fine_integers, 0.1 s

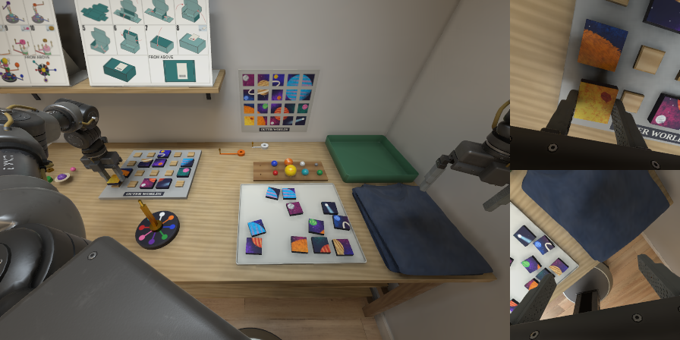R 589 -232 270, 0 0 -100, 0 -100 0, 110. L 327 801 55, 0 0 -100, 52 -86 0, 45. Base. Head 29 43. Camera 123 40 609, 64 35 -68, 48 -88 0
58906,-23213,27032,31414,-6,-20,11000,32684,80131,5533,30238,8395,6,4487,0,0,0,4984,7512

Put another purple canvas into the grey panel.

58894,-23218,27060,31415,-6,-12,11000,32253,80811,5271,30451,7881,64,4238,1,0,-2,4979,7512
